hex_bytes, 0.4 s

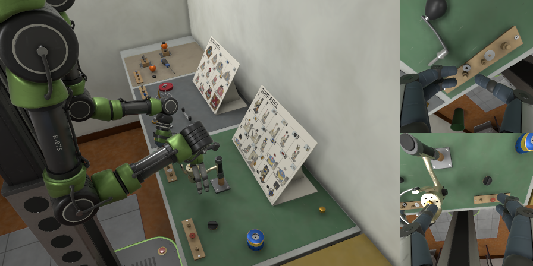R -88 761 719, 0 100 0, 31 0 -95, 110, tips 0 -64 146, 12 63 147, -12 63 147. L -235 901 979, 0 100 0, -45 0 -89, 28, tips 0 22 129, 12 -23 131, -12 -22 131. Base. Camera 1725, -6 62 78, 99 10 0

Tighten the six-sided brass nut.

8008008008008008002148008008008008008008008008007F68047FE7F3803820D448007D07F58008187F48008197F2800800800
